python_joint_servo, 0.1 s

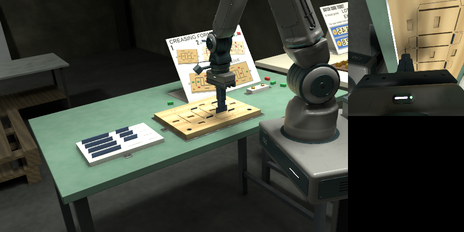R joints 4 15 -52 138 23 34 -95, 260 -249 77, 1 1 -100, 35 -94 0, 1. Torso joints 519. Base. Camera 554 857 517, -10 -92 -38, -98 15 -10
arm.servo_j([0.066, 0.262, -0.914, 2.413, 0.394, 0.601, -1.653])
arm.gripper.move(0.001)
torso.move(0.519)
base.move(0.000, 0.000, 0.000)

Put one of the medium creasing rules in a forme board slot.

arm.servo_j([0.140, 0.280, -0.904, 2.444, 0.431, 0.564, -1.754])
arm.gripper.move(0.000)
